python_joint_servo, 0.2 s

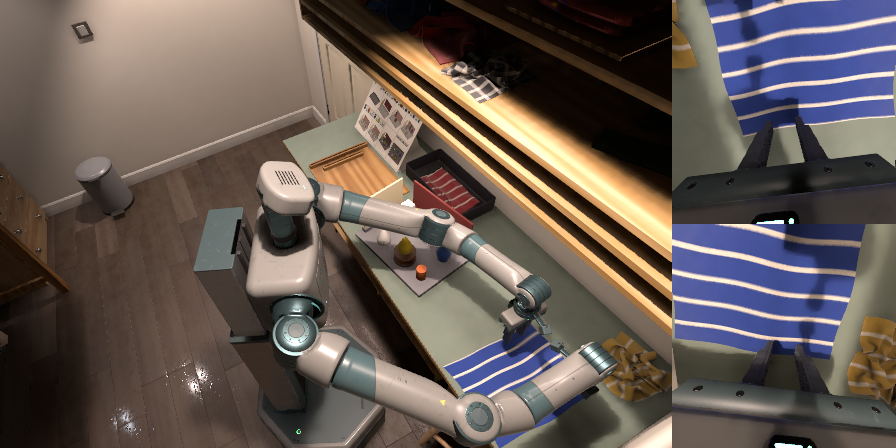R joints 78 28 -80 55 79 -87 -88, 778 -288 45, 0 1 -100, 91 41 1, 40. L joints 74 -5 -73 55 65 -95 -9, 696 -96 50, 1 0 -100, -91 -41 -1, 42. Torso joints 649. Base. Camera 271 -684 1318, -8 66 -75, 99 -1 -11
right.servo_j([1.361, 0.484, -1.389, 0.961, 1.372, -1.521, -1.531])
right.gripper.move(0.040)
left.servo_j([1.283, -0.089, -1.266, 0.967, 1.133, -1.660, -0.162])
left.gripper.move(0.042)
torso.move(0.649)
base.move(0.000, 0.000, 0.000)

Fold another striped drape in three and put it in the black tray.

right.servo_j([1.332, 0.480, -1.395, 0.943, 1.356, -1.495, -1.556])
left.servo_j([1.245, -0.100, -1.275, 0.961, 1.116, -1.634, -0.133])
